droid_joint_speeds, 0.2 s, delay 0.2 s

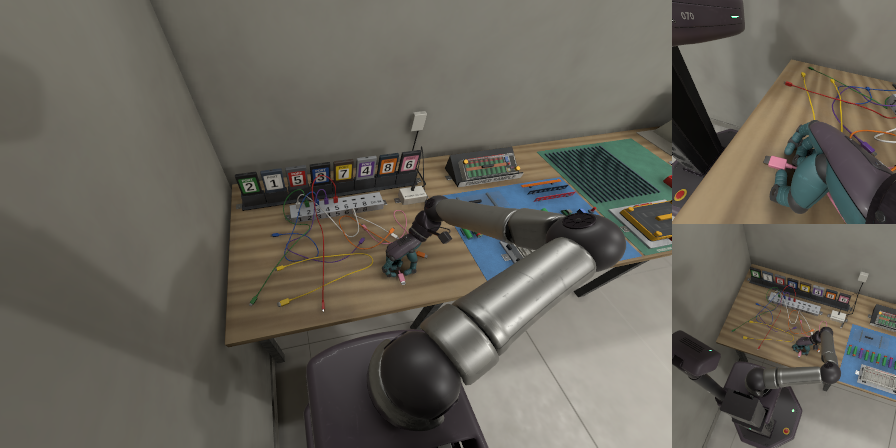R joints 69 76 54 93 -30 74 -85, 351 -130 1, -46 2 -89, 4 100 0, 13, tips 17 27 106, 17 67 108, 7 43 74, -10 40 66, -21 40 59. Torso joints 683. Base. Camera 15 137 762, 60 -12 -79, -19 -98 0

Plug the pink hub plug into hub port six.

[-0.01, 0.01, -0.01, -0.02, 0.00, 0.00, 0.00, 0.87, 0.000, 0.000, 0.000, 0.000, 0.000, 0.000, 0.000, 0.000, 0.000, 0.000, 0.000, 0.000, 0.000, 0.000, 0.000, 0.000, 0.000, 0.000, 0.00]
